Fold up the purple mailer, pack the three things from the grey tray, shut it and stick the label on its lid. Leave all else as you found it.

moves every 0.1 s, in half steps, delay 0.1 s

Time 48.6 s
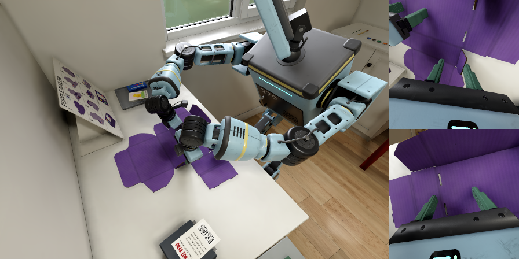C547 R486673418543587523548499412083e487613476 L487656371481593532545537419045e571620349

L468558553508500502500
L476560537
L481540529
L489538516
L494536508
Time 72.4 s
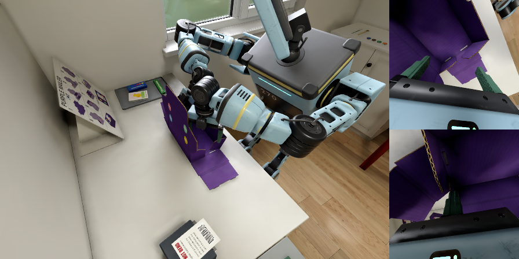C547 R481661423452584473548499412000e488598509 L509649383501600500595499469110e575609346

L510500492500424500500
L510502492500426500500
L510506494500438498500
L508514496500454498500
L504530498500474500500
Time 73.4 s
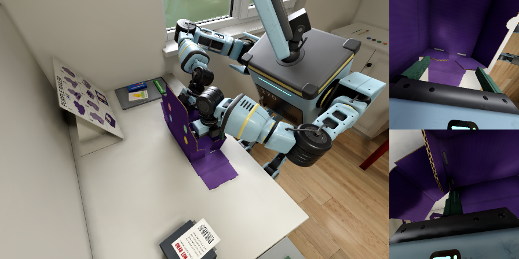C547 R481661423452583473548499412000e488598509 L513657380502600501589497546110e578613341

hold
hold
L490522494498500504460
L484526493496500504460
R496512502 L482528491496500504460
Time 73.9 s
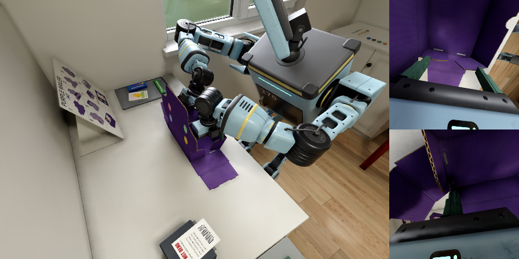C547 R481661423452583473548499412000e488598509 L512657380504600503589496546100e577614342

R498508504 L484526493496500504469
R506494508 L490520496
R514480511e506482508
R510478508
hold
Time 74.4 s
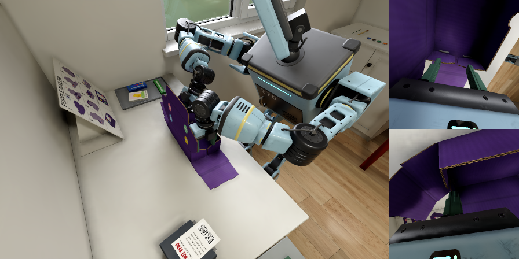C547 R483658424452584474548499412000e489596510 L509659379501600500589499546061e577614342

hold
hold
R496486500506502492540 L500514502502502498508
R492466502511502480540e502496502
R484444511519502467540e502496504
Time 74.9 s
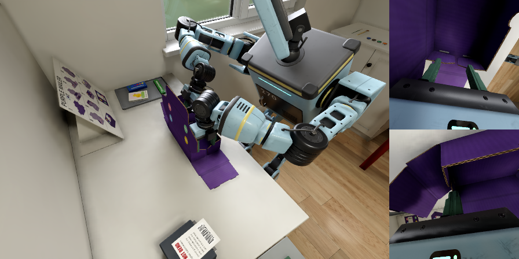C547 R483656425454585476547500412006e489595510 L509659379501600501589499546062e577614342

R477434525524502457500
R470446549520502461500
R461472574515500471500
R454492590511500480500 L502518500500500498500
R454500594509500484500
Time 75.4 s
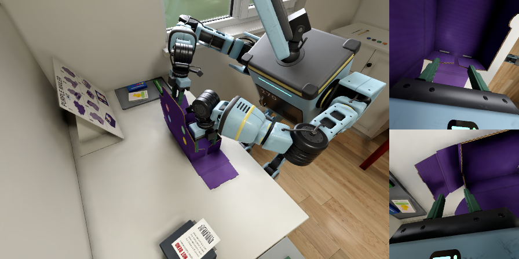C547 R476643437485599492546499411046e491596519 L509659379501600501589499546068e577614342

R454502596507502486500e514520559
R454504592508502488500e516516553
R459516584508500488500e514518543
R467532569508500490500
R478554543506500494500
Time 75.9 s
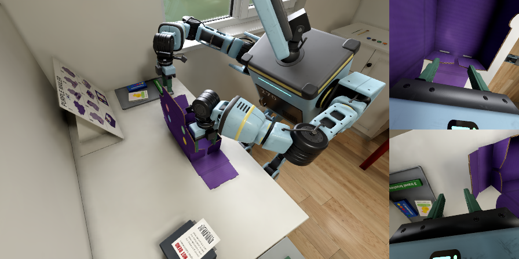C547 R465644460497600497546499411046e494601531 L509659379501600501589499546068e577614342

R491568516
R498560502
R498538500
R500518498
hold
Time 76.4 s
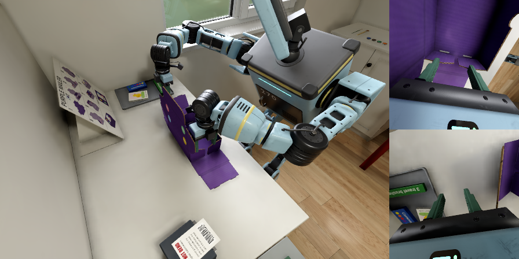C547 R463658466500600500546500411046e494607535 L509659379501600501589499546068e577614342

hold
R498500500
R500502498 L502518502500500498504
R507506482
R517510463
R524512449e487488467
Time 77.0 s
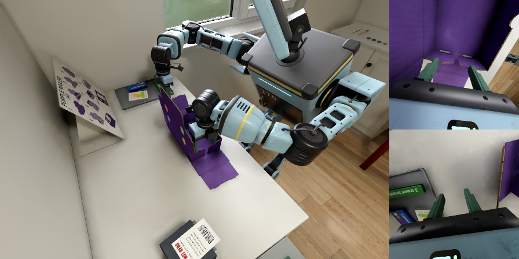C547 R464659463500600500546500411046e493607532 L509659379501600500589499546071e576614342

R528512439e484484457
R526498439498500504500
R522480443494500510500
R520466443487498521500
R518460439481498531500
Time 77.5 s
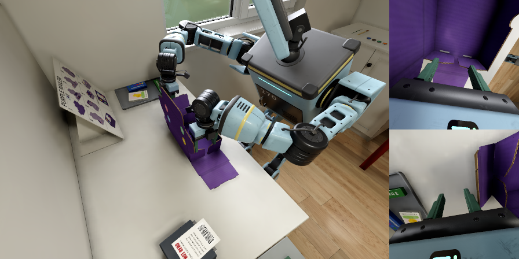C547 R470659449496600498546500411046e491603524 L509659379501600500589499546071e576614342

R517464431480500539500
R517472429478500543500e499476474
R517478427478500543500e497476470
R519486427478500539500e494482458
R521510433483498529500e490496448
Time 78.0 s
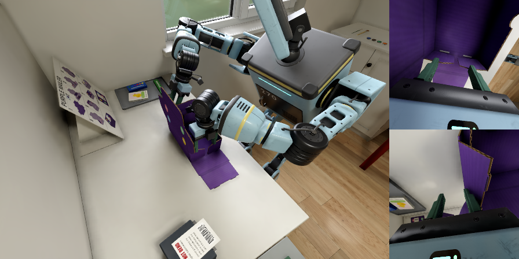C547 R475649430458589479546501411045e490597515 L509659379501600500589499546071e576614342

R522536445491498516500e488506446
R517558463e488516456
R509568482
R500568498500500498500
R494560508
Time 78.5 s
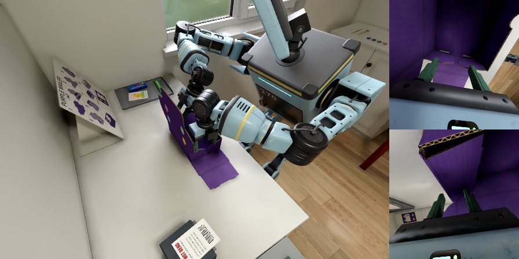C547 R479661419449582473546500411046e487602506 L509659379501600500589499546071e576614342

R494546512
R494534510
R494520508
R496508504
hold
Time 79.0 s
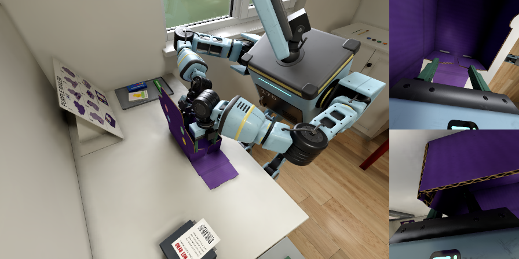C547 R478670421449582473546500411046e486606507 L509659379501600500589499546071e576614342

hold
R498500500500500500460
R498500500500500500460
R498500500500500500462
hold
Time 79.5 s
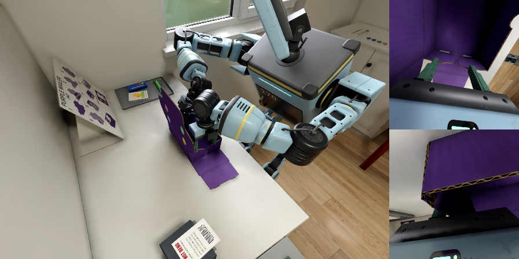C547 R478670421449582473546500411023e486606507 L509659379501600500589499546071e576614342

hold
hold
hold
R502498494
hold
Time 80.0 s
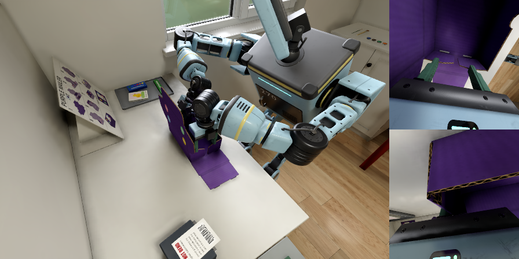C547 R478670422449582473546500411008e486606508 L509659379501600500589499546071e576614342

R502498494
hold
hold
R498500502512500506512e501482478
R494500508522500511500
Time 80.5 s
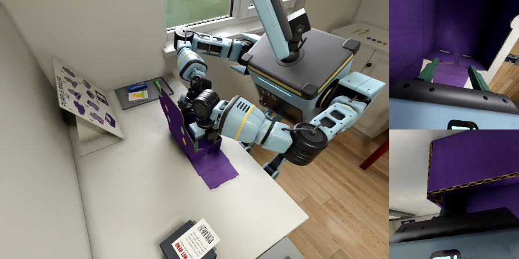C547 R478669422449582474546500411008e486606508 L509659379501600500589499546071e577614342

R490504510527500515500
R492506510523500513500
R494516508
R496526506506502502500
R496532506502502500500
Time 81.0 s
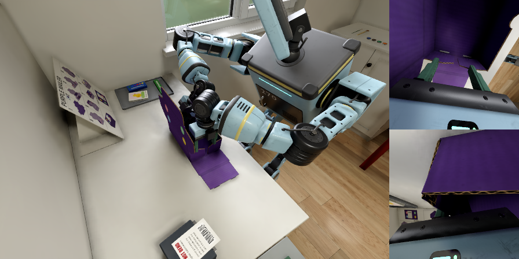C547 R477670423442580487546519413021e486603499 L509659379501600501589499546071e576614342

R496538504500502498500
R496534504494502496500
R498530500488500494500
R498520498484500495500
R498510498482500495500
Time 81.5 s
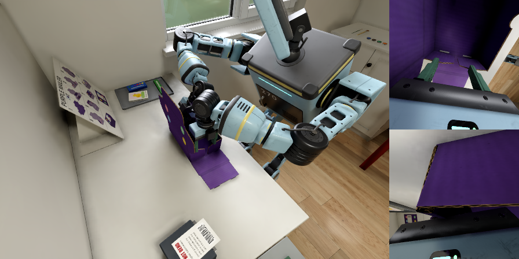C547 R478672423446582483546512412021e486605502 L509659379501600501589499546071e576614343

R496508500488498498500
R494508502
hold
hold
L496514510500502498475
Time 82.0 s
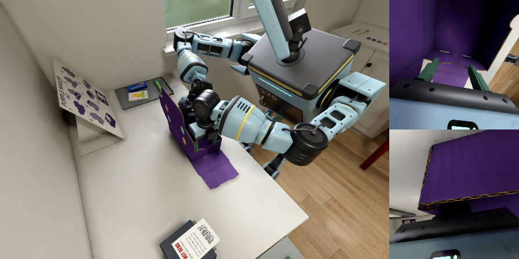C547 R478672422448583479546506411020e486606504 L509659379501600501589499546071e576614342

L493506518
L493492516
L496472506
L502460492502512500500
L509462482502526502500
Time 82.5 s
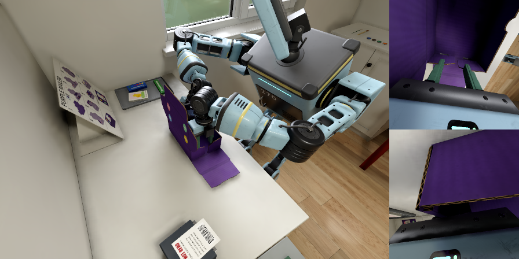C547 R478672423448583478546506411020e486606505 L508656381502600500589498546046e575613345

L517482467502544504500
L522498459502560504500
L524508453502568504500
L524508451502570506500
L526508451502572506500e540504460
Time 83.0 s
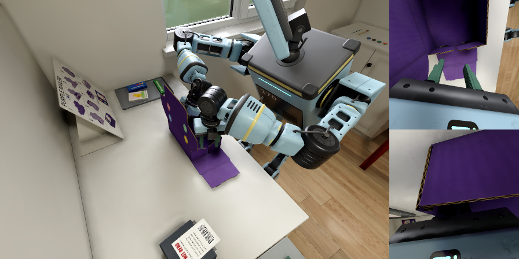C547 R478672422448582478546506412020e486606505 L514652371498600503600502497046e584613335

R498510500498500502500 L526508451500572504500e544504462
L526508453500570504500
L526510453502570504500
L526506453502570506500
L526508455502566504500
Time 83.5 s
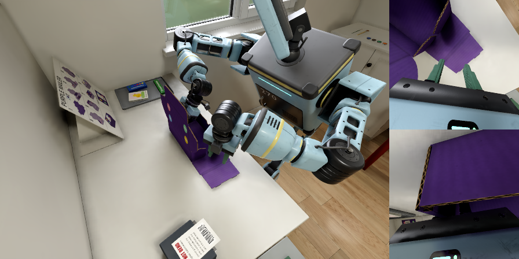C547 R478672422448582478546505411020e486606505 L520654359496600506581507441046e593615327

L521520463502554502500
L515536473500540502500
L507562484500522502500
L504580494500508500500
L500574500500502500500
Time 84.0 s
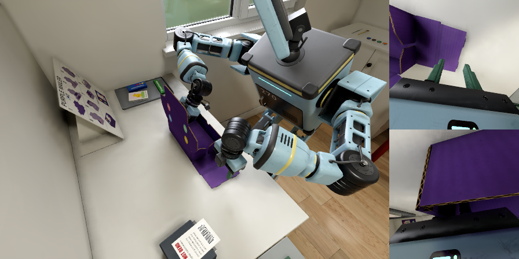C547 R478672422448582478546505411020e486606505 L525664350495599509547511413046e601623322

L498552502
L498536500
L498526500
L500514500
hold
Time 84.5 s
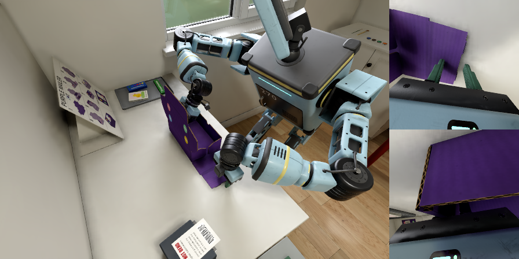C547 R478672422448582478546505411020e486606505 L525674351495599509547510412046e602627322

hold
L499508516
L495506528502498500500
L493504532
L493504524
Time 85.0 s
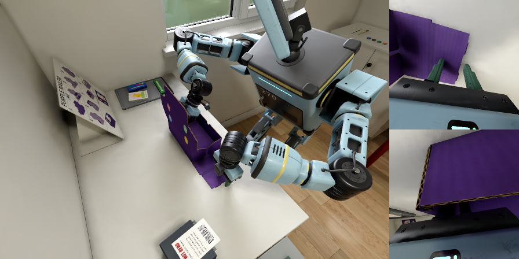C547 R478672422448582478546506411020e486606505 L525674353495600508548510413047e600627323

hold
L496504510
hold
hold
L496490512
L494476512508500502500
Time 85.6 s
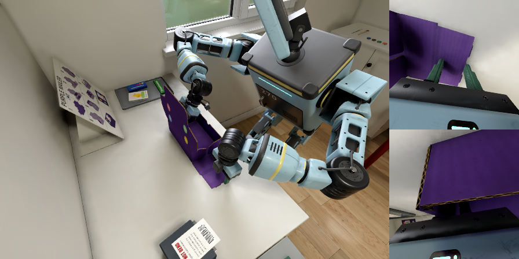C547 R478672422448582478546506411020e486606505 L525674354496600508548509413047e599627323

L491460514512500506500
L489456518514500507500
L485454527516500509500
L481456533518500511500
L478462539518500511500
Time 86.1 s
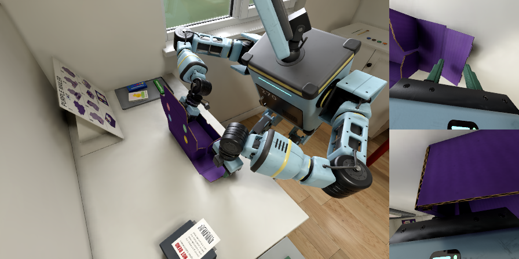C547 R478672423448582478546505412020e486606506 L523664358491598518548520414047e600624322

L479470535518500509500
L492476512516500507500
L509484484512502506500
L524524457508500504500e545514476
Re500498496 L530562445504500504500
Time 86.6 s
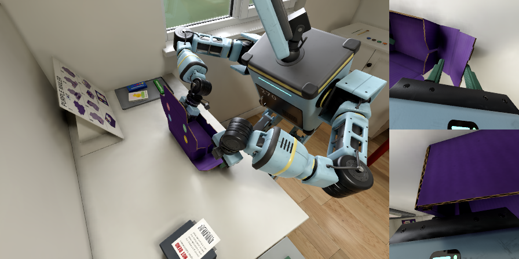C547 R478672423448583478546505412020e486606506 L522658360484594530545534417046e604626320

L522572455504500502500
L513562475504500502500
L504538490
hold
hold
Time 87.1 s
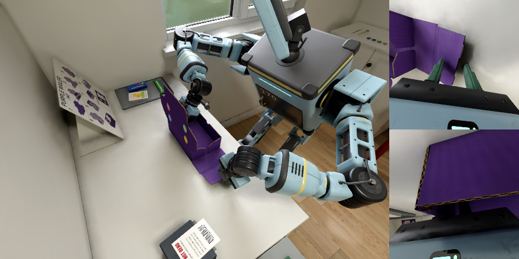C547 R478672423448583478546505412020e486605505 L526672352482593533545537419046e611632318

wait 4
L500500500
hold
hold
hold
L492498508506500504500
L489494518512500506500
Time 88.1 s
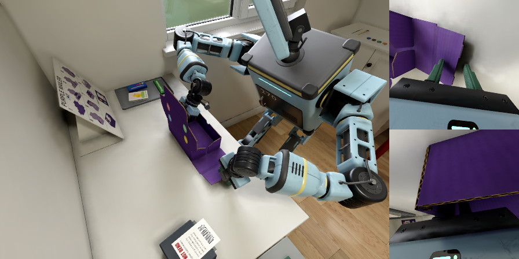C547 R478672423448583478546505412020e486605505 L526672353482593533545538419046e611632318

L487484521516500509500
L487472519520500511500
L487474521525500513500
L485482529525500513500
L480496539520500511500
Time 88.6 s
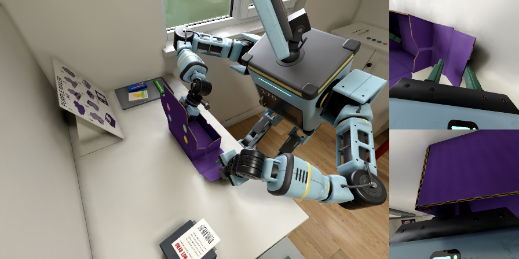C547 R478672423448583478546505412020e486605505 L523666359472582551540558429046e613636318

L474502543514500507500
L474498547508502504500
L476486541
L479474535498500500500
L479470533492500496500
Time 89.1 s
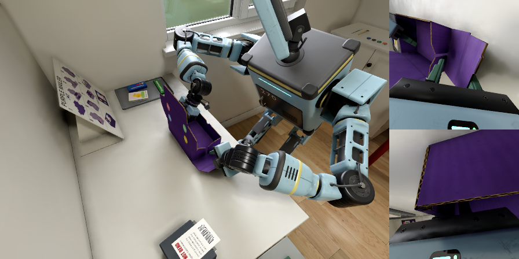C547 R478672423448583478546505412021e486605505 L517664369470577556537564432047e608638320

L479472535484500491500
L477474537475500487500
L476480539471500485500
L474484543467500483500e428438545
L474492545467500481500
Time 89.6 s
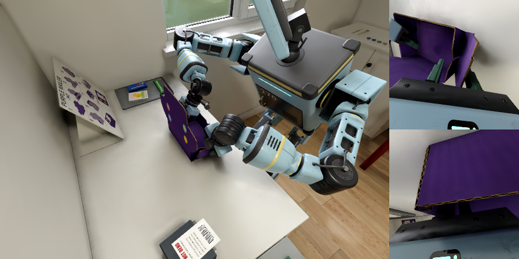C547 R478672423448583478546505412021e486605505 L511657380480591537544542420046e591625328

L476494541469500483500
L489484516477500487500
L504466490488500492500
L517444465490498494500
L524434449488498494500
